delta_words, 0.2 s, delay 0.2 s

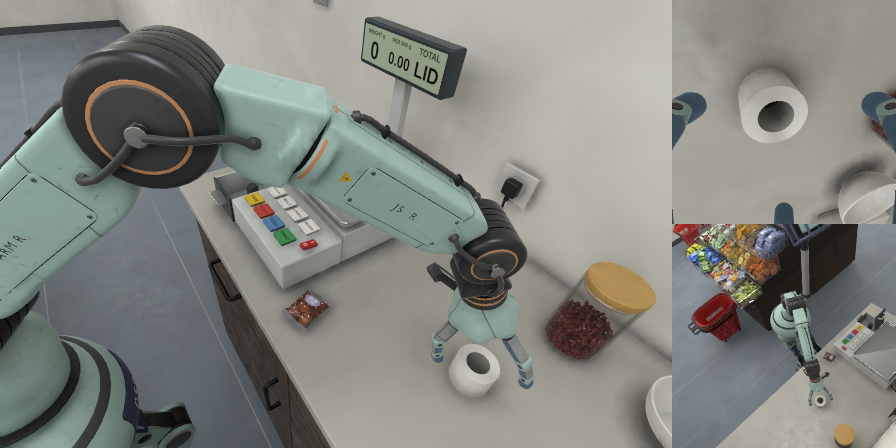R 268 509 295, 33 94 2, 94 -34 8, 129, tips 0 -72 147, 63 36 148, -63 36 148. Camera 619, 4 66 75, 100 -6 0

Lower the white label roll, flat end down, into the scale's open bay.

R right 23 down 51 away 2 ccw 1 close 21t500511502i484491503m516491503
